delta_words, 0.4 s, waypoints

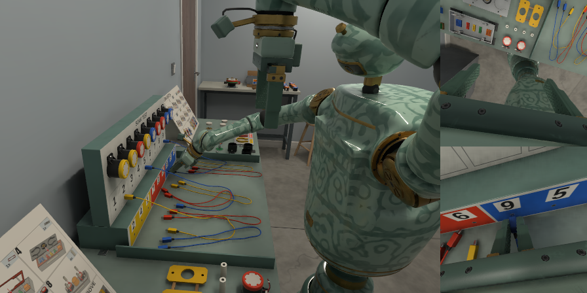R -188 582 1142, -71 70 5, 7 -1 100, 12. L 84 129 491, 0 100 0, 0 0 100, 110. Base. Camera 620, 1 38 93, 100 -4 0

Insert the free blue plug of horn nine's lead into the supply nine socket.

R left 14 up 1 away 1 tipaway 0 close 12 L left 1 B500500500
